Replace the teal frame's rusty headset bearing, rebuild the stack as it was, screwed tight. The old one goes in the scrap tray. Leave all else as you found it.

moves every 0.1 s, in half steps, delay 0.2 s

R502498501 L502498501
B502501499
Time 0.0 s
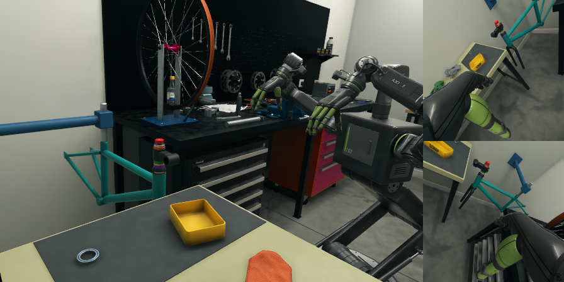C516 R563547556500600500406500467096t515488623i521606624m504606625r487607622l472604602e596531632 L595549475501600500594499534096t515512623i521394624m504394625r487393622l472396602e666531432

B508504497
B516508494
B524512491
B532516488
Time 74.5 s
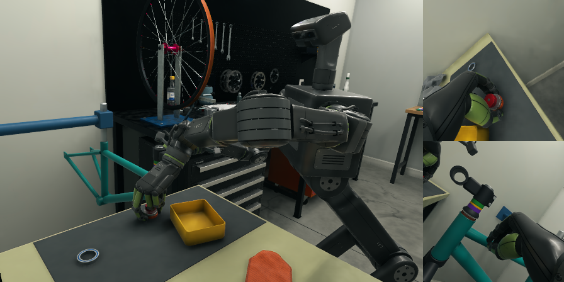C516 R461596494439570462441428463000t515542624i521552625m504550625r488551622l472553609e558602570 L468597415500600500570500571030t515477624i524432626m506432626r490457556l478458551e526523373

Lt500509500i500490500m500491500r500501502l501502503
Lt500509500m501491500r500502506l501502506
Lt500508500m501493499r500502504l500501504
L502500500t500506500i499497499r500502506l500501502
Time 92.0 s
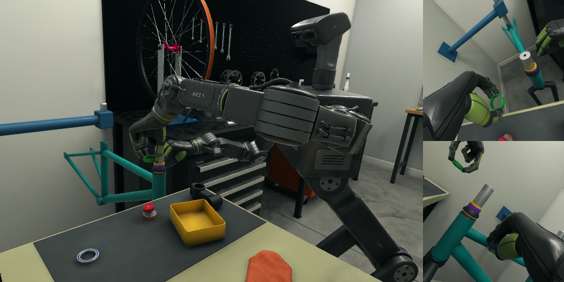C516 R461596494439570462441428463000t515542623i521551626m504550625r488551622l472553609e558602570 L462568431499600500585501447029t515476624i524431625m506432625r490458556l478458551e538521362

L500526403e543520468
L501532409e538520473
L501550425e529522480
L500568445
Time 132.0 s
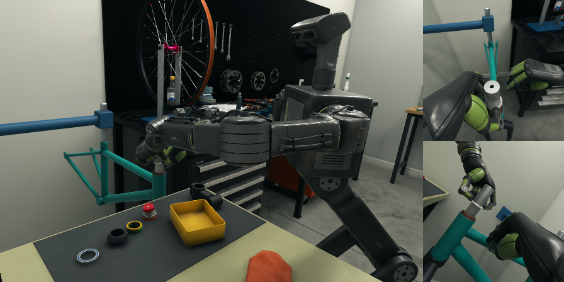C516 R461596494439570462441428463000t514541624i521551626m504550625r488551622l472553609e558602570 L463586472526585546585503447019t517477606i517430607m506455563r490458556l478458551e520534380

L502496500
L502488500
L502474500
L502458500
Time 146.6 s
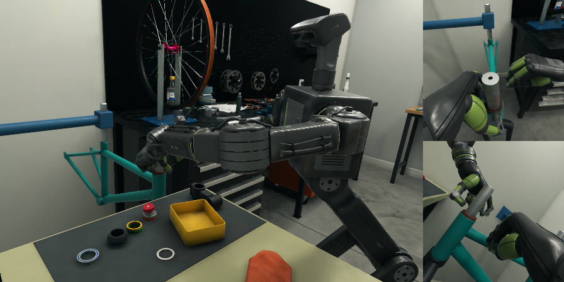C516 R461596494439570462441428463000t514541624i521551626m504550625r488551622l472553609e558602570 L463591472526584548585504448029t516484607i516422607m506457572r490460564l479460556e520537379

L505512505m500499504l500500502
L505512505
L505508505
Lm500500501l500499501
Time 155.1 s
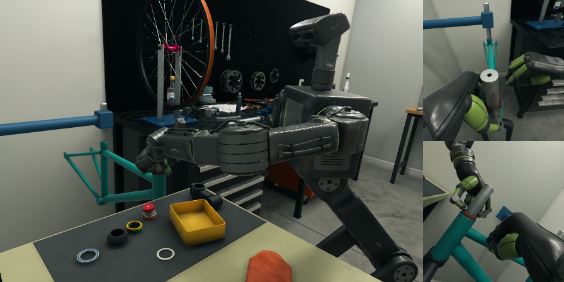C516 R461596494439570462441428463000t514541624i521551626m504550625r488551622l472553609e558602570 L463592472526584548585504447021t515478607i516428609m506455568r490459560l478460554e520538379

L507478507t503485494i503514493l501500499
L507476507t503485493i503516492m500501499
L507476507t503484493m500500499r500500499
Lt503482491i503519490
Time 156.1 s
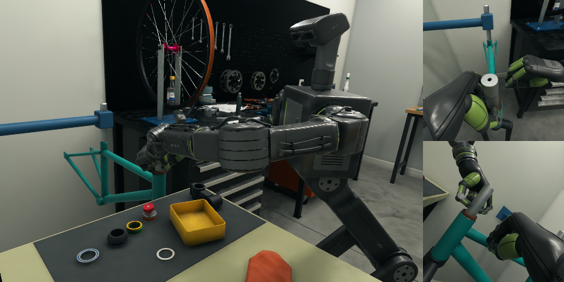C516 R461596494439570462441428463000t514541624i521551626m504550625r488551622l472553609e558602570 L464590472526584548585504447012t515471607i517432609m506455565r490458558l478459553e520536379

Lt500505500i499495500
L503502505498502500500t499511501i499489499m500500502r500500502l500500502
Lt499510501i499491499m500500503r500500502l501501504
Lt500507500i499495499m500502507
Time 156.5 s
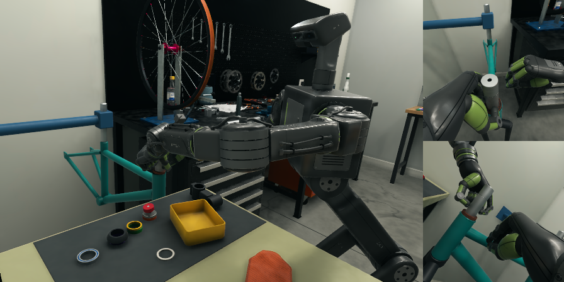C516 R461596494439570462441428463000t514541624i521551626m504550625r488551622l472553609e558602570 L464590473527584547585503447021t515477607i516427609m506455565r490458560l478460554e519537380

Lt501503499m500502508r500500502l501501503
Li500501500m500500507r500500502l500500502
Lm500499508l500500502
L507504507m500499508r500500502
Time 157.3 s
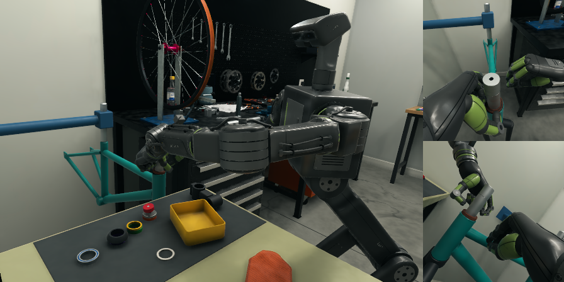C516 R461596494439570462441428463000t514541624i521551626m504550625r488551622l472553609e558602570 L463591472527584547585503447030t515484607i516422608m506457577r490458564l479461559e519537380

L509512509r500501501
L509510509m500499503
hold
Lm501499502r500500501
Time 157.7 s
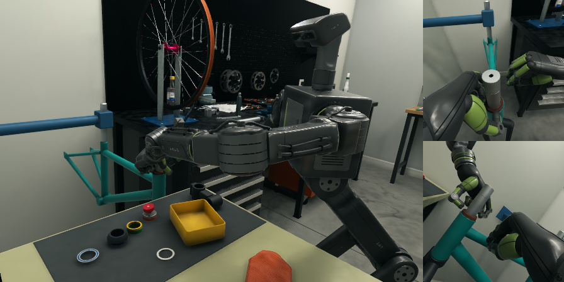C516 R461596494439570462441428463000t514541624i521551626m504550625r488551622l472553609e558602570 L463593472527584547585503447030t515484607i516422608m505455579r490460565l479461559e519539380

Lm501500501
Lm501500500
hold
Lt500498500i500503500m500502497
Lt502488500i502512500m500502496
hold
Li501505500
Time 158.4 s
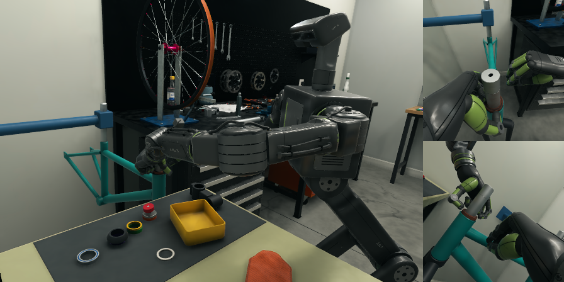C516 R461596494439570462441428463000t514541624i521551626m504550625r488551622l472553609e558602570 L463593472527584547585503447025t516481607i516426608m507455577r490460566l479461559e519539380

Lt500497498i500502498m500501498r500500499l500500499
Lm500501497r500500498l500500498
L509502507t500496497i501506497r500500497
Lt500493498i501507498m500501497l500499498
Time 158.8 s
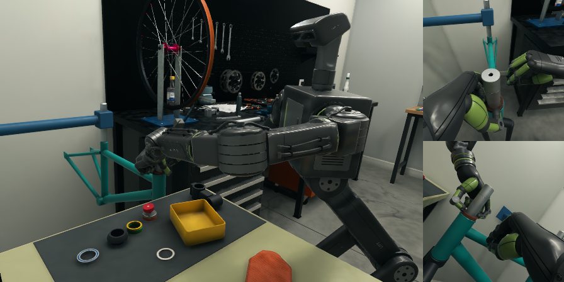C516 R461596494439570462441428463000t514541624i521551626m504550625r488551622l472553609e558602570 L463594472527584547585502447022t517479607i517429608m506455574r490460565l479461559e519539380

Lt500492498i501508498r500500498
Lm500501498
Lt501491497i502509497m500501498
L509498505t501490497i502510496r500499499l501500499
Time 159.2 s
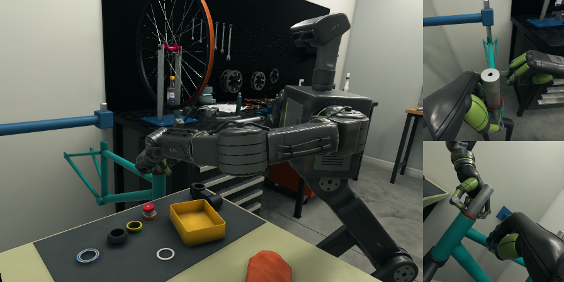C516 R461596494439570462441428463000t514541624i521551626m504550625r488551622l472553609e558602570 L463594472527584547585502447022t516479607i517428608m506456571r490460563l478460557e519539380

L509496505
Lt501489497i501512496m500500499
L507494505
L507492505
L507492505t502488496i502514494m500500499r499500499l500500499
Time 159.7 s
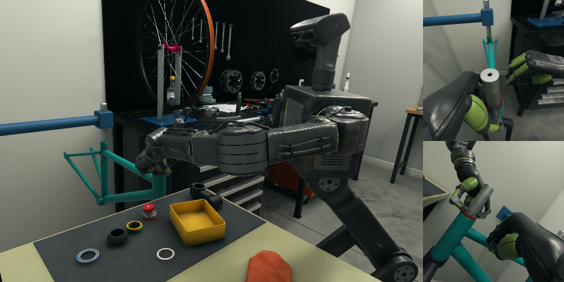C516 R461596494439570462441428463000t514541624i521551626m504550625r488551622l472553609e558602570 L463593472527584547585502447021t515479607i517428608m506456569r491459562l479460556e519539380

L507490505t503486496
Lt503486495i503515493
L507492505
L507492505t502485495i503516493m500500499r500500499
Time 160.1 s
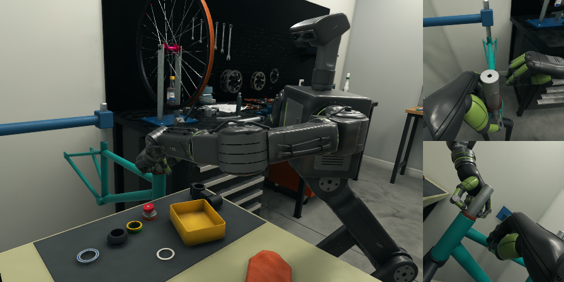C516 R461596494439570462441428463000t514541624i521551626m504550625r488551622l472553609e558602570 L463593472527584547585502447021t516478607i517428608m506456568r490459561l479460555e519538380

L507490505
L507488505t502483494i503518492r500499499l500500499
L505486505
L505484505
L505480505t503482493i504520490m500500499r500500499
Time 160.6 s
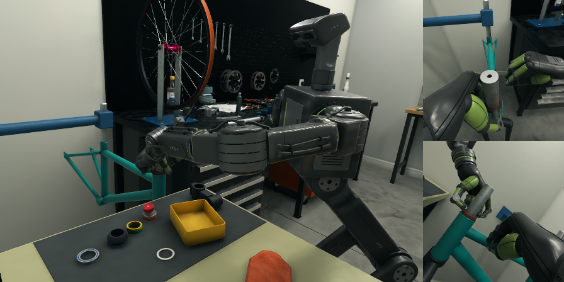C516 R461596494439570462441428463000t514541624i521551626m504550625r488551622l472553609e558602570 L463593472528584547585502447021t515478607i517428609m506456567r490459560l478460554e519538380

L505476505
L505480505t502484494i503517492
L505476505t502484493i503517491
Lt503483492i503518490l501499499
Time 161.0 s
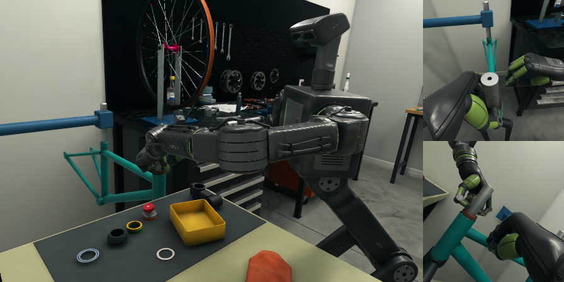C516 R461596494439570462441428463000t514541624i521551626m504550625r488551622l472553609e558602570 L463591473528584547585501447013t516473606i518433607m506456566r490459559l478460554e519537380

L505480505t504481490i504521488m500500499r500499499
Lt504480489i504522487
Lm500500498r500499498l500500499
Lt504483491i500520489l500500499
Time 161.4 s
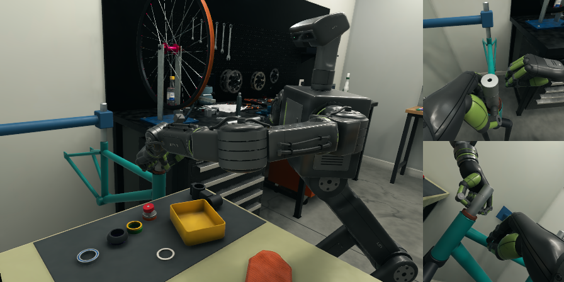C516 R461596494439570462441428463000t514541624i521551626m504550625r488551622l472553609e558602570 L464590472528584546585501447012t515471607i517433608m506455566r490458559l479459553e519537380

L505490505t502492497i498509496m500500499r500500499
L505500505500500500500t501501500i497499500m500500501r500500501l500500501
L505502505t500503500i495496500
Lt500505502i498494500r500500501
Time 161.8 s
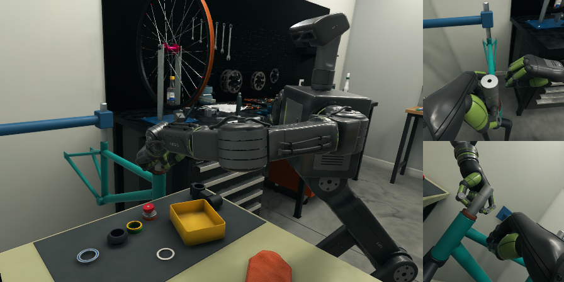C516 R461596494439570462441428463000t514541624i521551626m504550625r488551622l472553609e558602570 L464590473528584547585501447012t514472607i524435609m506455564r490458557l478459552e519537380

Lt500512501i499488499m500500503r500501502l500500502
Lt500510500i496489499m500501508r500502503l500500503
Lt501507499i497494499r500502504l501502505
Li497499499r500502503l501502503
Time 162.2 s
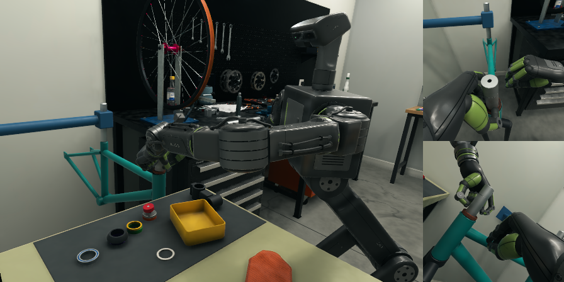C516 R461596494439570462441428463000t514541624i521551626m504550625r488551622l472553609e558602570 L464590473528584547585501447025t515480609i520425609m506455565r490458560l478459554e519537380

Lt501500499m500500507r500501503l501501503
Li499501500m500500507r500500502
L507506509498502500500m500499508r500500502
L507512509m500499509l500500501
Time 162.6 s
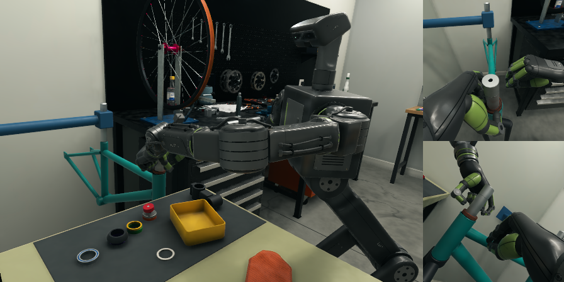C516 R461596494439570462441428463000t514541624i521551626m504550625r488551622l472553609e558602570 L463590472528584547585501447030t516484607i517421607m506457571r490461564l479461558e519537380

L507518509r500499501e495500507
L509518509m500499506r500499501e497502506
L510512512
hold
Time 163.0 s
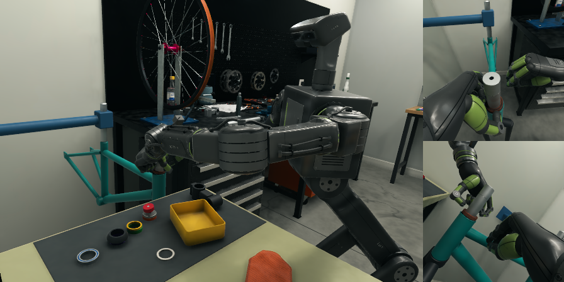C516 R461596494439570462441428463000t514541624i521551626m504550625r488551622l472553609e558603570 L463592472528584547585501447029t516484607i516422608m506457577r490460565l479461560e519537380

hold
L510506512t500499500i500502500m500499500
L510506514t501488499i501512500m500500498
Li501512500m500500497
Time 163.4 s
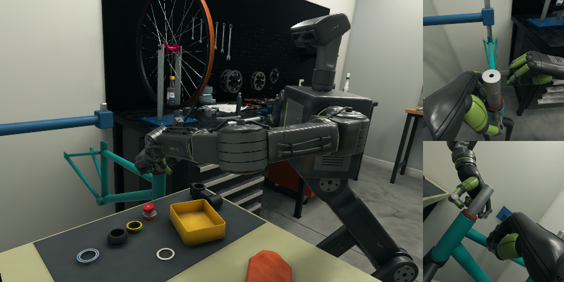C516 R461596494439570462441428463000t514541624i521551626m504550625r488551622l472553609e558602570 L463593472528584547585501447029t516484607i516422608m506456577r490460566l479461560e519538380

Lt501493500i500503500
Lt501490497i502508496m500501498r500500499l500500499
Lt502479492i504518490m500500497r500500497l500500497
Lt503471487i505525485m500500497l501500497
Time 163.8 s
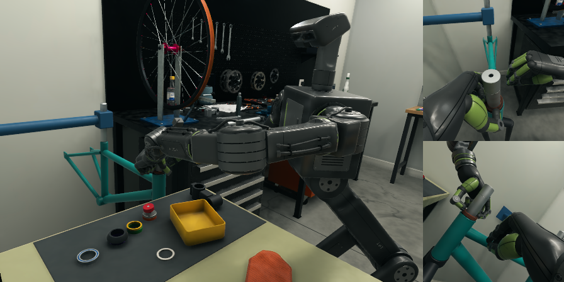C516 R461596494439570462441428463000t514541624i521551626m504550625r488551622l472553609e558603570 L463593472528584547585501447022t517479607i517428608m506455574r490460566l479461560e519538381

Lm500500497r500500497
L510498512t504469486i504528484m500500497r500500497l501499498
L510496512m500500497l501500498
Lm500500497r500500497l500500498
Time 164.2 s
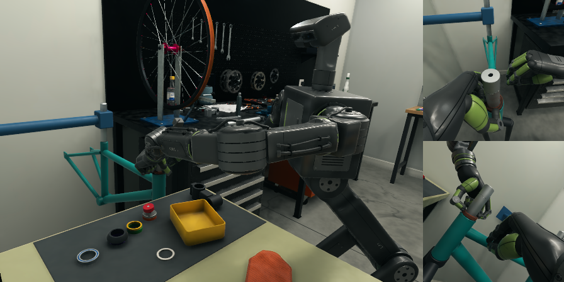C516 R461596494439570462441428463000t514541624i521551626m504550625r488551622l472553609e558603570 L463593472528584546585501447021t515478607i518428608m506455570r490460562l479461556e519538381

L508494511t505470485m500500497r500500497l500500498
L509494509
L507492509t506470484m500500497r500499497l500499498
hold
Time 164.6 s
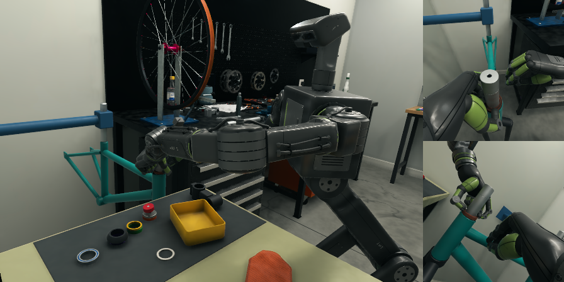C516 R461596494439570462441428463000t514541624i521551626m504550625r488551622l472553609e558603570 L463593473528584546585500447021t514478608i519428608m506455567r491460559l479460554e519538381

L507490509
L507488509500500500500t507470484i504528483m500500498r499499499l500499499
hold
L507488509
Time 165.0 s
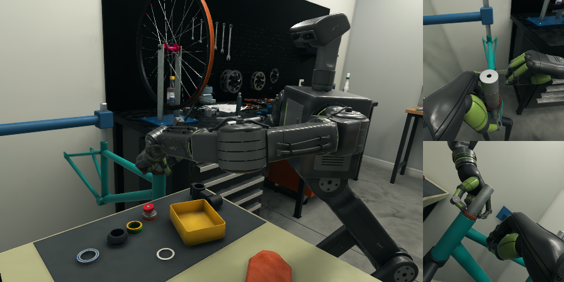C516 R461596494439570462441428463000t514541624i521551626m504550625r488551622l472553609e558603570 L464593473528584546585500447021t514477608i519428608m506455564r491459557l479459552e519537381

L507486507r500499499l500499499
L505486507
L505486507
L505482507
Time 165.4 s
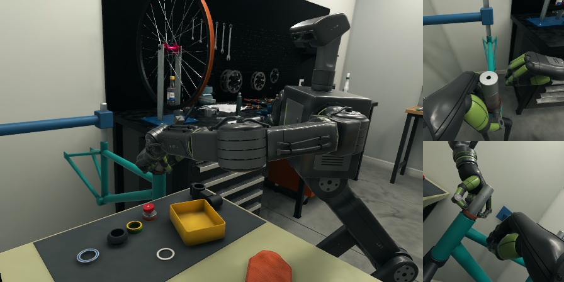C516 R461596494439570462441428463000t514541624i521551626m504550625r488551622l472553609e558603570 L464592473529584546585500447021t518477608i516428608m506455563r490458556l478458551e519537381

L505478507
L505474507
L505474507
hold
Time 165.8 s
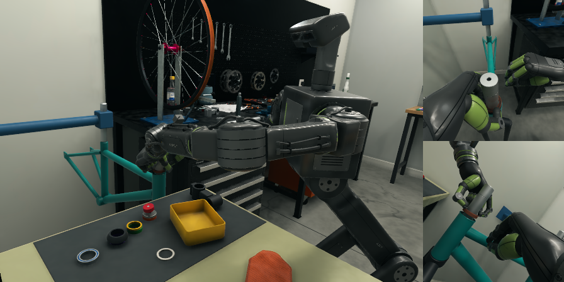C516 R461596494439570462441428463000t514541624i521551626m504550625r488551622l472553609e558603570 L464591473529584546585500447021t518477608i516428608m506455563r490458556l478458551e519536381

hold
hold
L505492507t501483493i503516493
L505500507t501500500i500501500
L505502507t500502500i500498500
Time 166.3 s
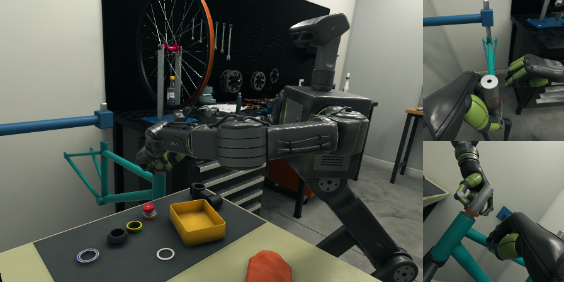C516 R461596494439570462441428463000t514541624i521551626m504550625r488551622l472553609e558603570 L464590473529584546585500447021t518477608i516428608m506455563r490458556l478458551e519536381

Lt499504500i499495500
Lt498510502i499490503m500500502r500501502l500501501
Lt498508502i499493502m500503506r500502506l501502505
L504496503493502503500t498505501m500501508r500501505l500502503
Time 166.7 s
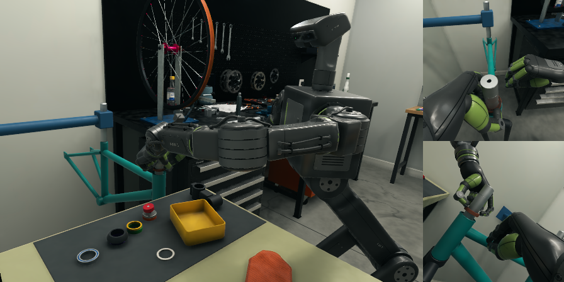C516 R461596494439570462441428463000t514541624i521551626m504550625r488551622l472553609e558602570 L464590473528584547585501447028t517482609i516423609m506455562r490458556l478458551e519537381

L501488496487502506500m500501513r500501503l501502505
L497478492479500509500m500499511r500500502l500501504
L492472485474500512500i500501500m500499510r500500502
L492474483476500511500m500499504r500500502e498450512
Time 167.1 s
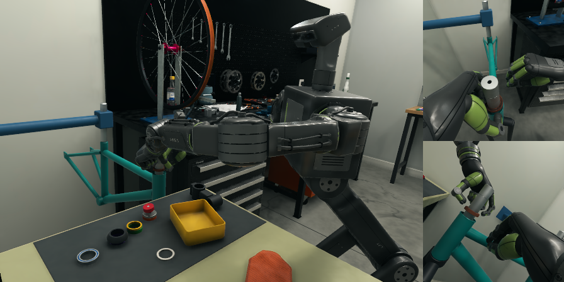C516 R461596494439570462441428463000t514541624i521551626m504550625r488551622l472553609e558603570 L463588471525588539585499447034t516487610i515419610m506457574r490460561l479461557e519532382

L494482485483500508500m500500499r500500502l501500502e498462512
Lm500500496r500500502
L501496496498500502500r500500502
Lr500500502
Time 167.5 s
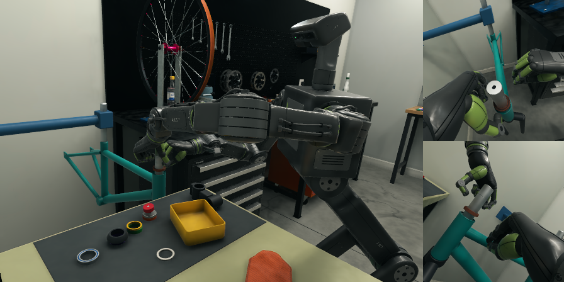C516 R461596494439570462441428463000t514541624i521551626m504550625r488551622l472553609e558602570 L461585468520594528585497447033t516487610i515420610m506456576r490459564l479461559e518524383

hold
L502498500
hold
Lt500501501i500499502
Lt501504507i501493509m500500511
Lt501512512i503484513m499488532
Lt501520512i507479511m499459547
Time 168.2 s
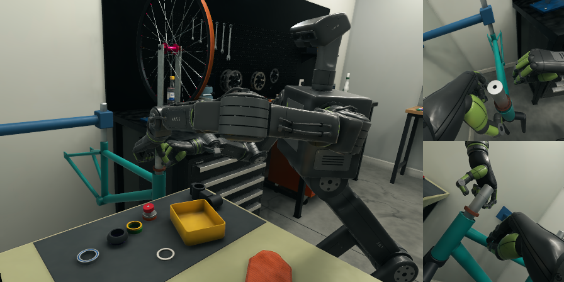C516 R461596494439570462441428463000t514541624i521551626m504550625r488551622l472553609e558602570 L461585468520594528585498447034t516487610i515420611m506456575r490459566l479461560e519524383

Lt499520506i506483504m500445537
Lt501514501i505492500m501454518
Lt499506500m501472503
Li502499500
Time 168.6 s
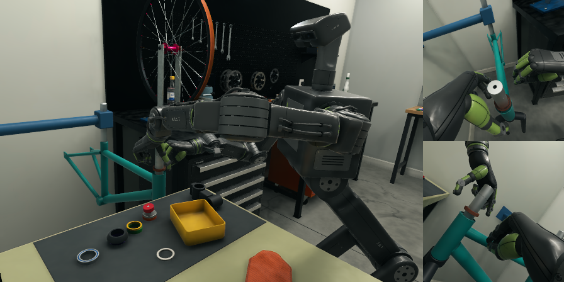C516 R461596494439570462441428463000t514541624i521551626m504550625r488551622l472553609e558602570 L461585468520594528585498447089t516508623i522396624m505412625r490459566l479461560e519524383

hold
hold
L504496503495500503500t499491501i500514501m500509499
L505494507491500507500t499484501i500516501m500512499
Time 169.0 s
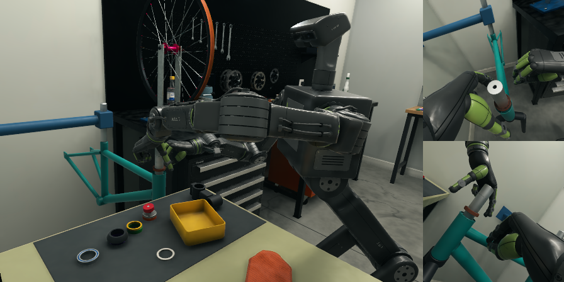C516 R461596494439570462441428463000t514541624i521551626m504550625r488551622l472553609e558602570 L461585468520594528585498447096t516512623i524394624m506394626r490459566l479461560e519524383

L508490511486502510500t500485501i500514501m500511500
L510488514482502514500t500488500i500512500m500513500
L510488516478500515500t500489500i500510500m500513500
L510490516478500515500t500494500i500504500m500512500
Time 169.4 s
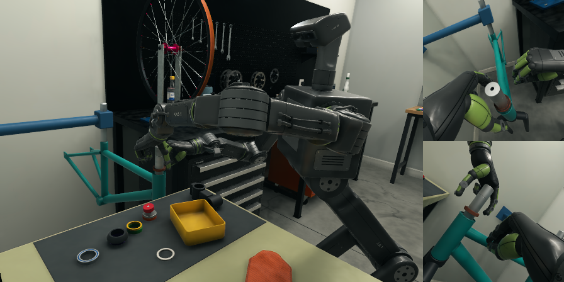C516 R461596494439570462441428463000t514541624i521551626m504550625r488551622l472553609e558602570 L462584470515597520584498446073t515497624i524410626m506406625r490459566l479461560e518518387

L510492514480500515500t500495500i500503500m500505500
L510496512482500514500t500496500i500503500
L507506509489500508500t501482498i499511499m500506499r500500498l500500498
L503512505493500503500t500494500i500503500m500504500r500501500l500500499
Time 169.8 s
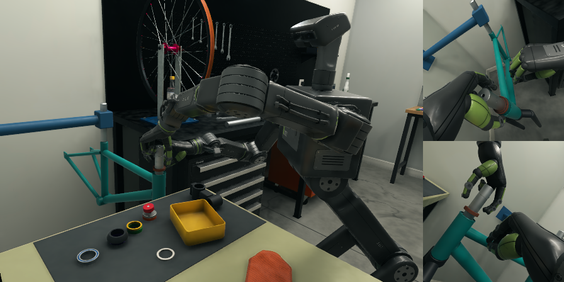C516 R461596494439570462441428463000t514541624i521551626m504550625r488551622l472553609e558602570 L463582472504600505585499447055t515488624i524418626m506419625r490459566l479461560e517510393

L504516501t500503500i500498500m501500500r500500501l500500501
L504518499l500500501e497504504
L504518501502500498500e498504502
L502514500
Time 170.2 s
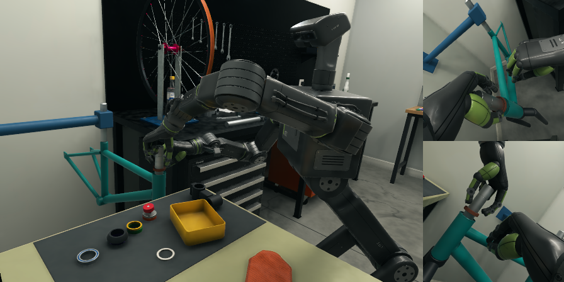C516 R461596494439570462441428463000t514541624i521551626m504550625r488551622l472553609e558602570 L463585473501600500585499447046t515483624i524422625m506421625r490460566l479461560e516511395

L502512500
L502512500
hold
L502502498
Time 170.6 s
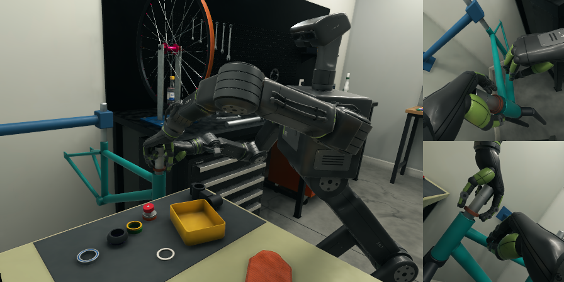C516 R461596494439570462441428463000t514541624i521551626m504550625r488551622l472553609e558602570 L463589473502600501585499447051t515486624i524420625m507420625r490460566l479461560e516512395

hold
Lr499501500
Lt500493500i500506500m500506500
L501500496502500500500t500487500i500512500m500512500
L497500492502498500500i500512500r501500500
Lt500497500i500511500m500511500
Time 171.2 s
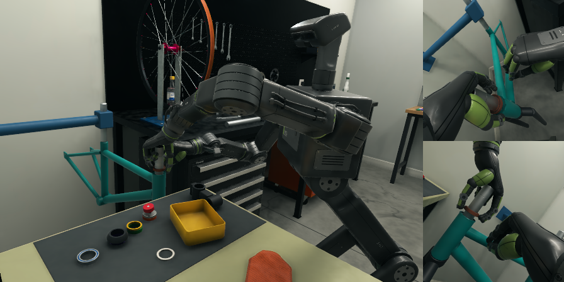C516 R461596494439570462441428463000t514541624i521551626m504550625r488551622l472553609e558602570 L463589473502600501585499447045t515483624i524423625m507423625r489460566l479461560e516512395

Lt500491498i500502499m499503499r500499499l500500499
L499500494t501476493i499507497m499509496r500500497l500500497
Lt503461486i498513495m499514493l501500497
Lt502462485i498514495m499516493r500500497
